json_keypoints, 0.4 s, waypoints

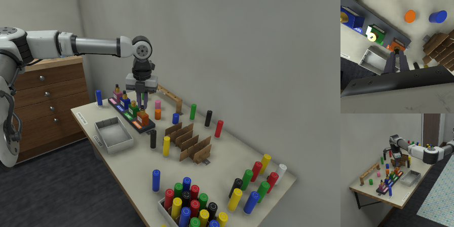R 684 192 111, 0 0 -100, 70 -71 0, 12. Base. Camera 323 -357 521, 57 60 -56, 76 -65 7
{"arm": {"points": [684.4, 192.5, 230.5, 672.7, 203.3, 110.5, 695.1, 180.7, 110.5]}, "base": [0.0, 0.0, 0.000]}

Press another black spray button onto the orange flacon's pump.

{"arm": {"points": [684.4, 191.9, 218.1, 676.9, 199.0, 98.1, 691.1, 184.9, 98.0]}, "base": [0.0, -0.2, 0.001]}
